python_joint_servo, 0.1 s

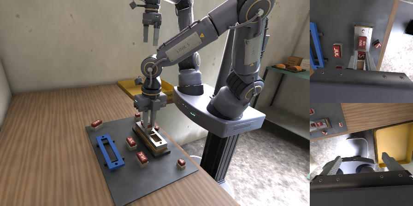R joints -31 5 1 92 -17 93 33, 351 -134 1202, 0 0 -100, 0 -100 0, 110. L joints -4 35 8 103 -32 52 -50, 458 151 935, 0 0 -100, -99 -11 0, 19. Torso joints 536. Camera 690 661 1295, -40 -81 -43, -91 41 7
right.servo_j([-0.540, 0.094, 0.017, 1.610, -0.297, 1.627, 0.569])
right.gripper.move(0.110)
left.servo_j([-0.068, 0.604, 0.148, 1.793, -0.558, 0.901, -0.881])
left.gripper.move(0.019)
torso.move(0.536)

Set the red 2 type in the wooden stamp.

left.servo_j([-0.067, 0.621, 0.141, 1.799, -0.568, 0.878, -0.873])
left.gripper.move(0.000)
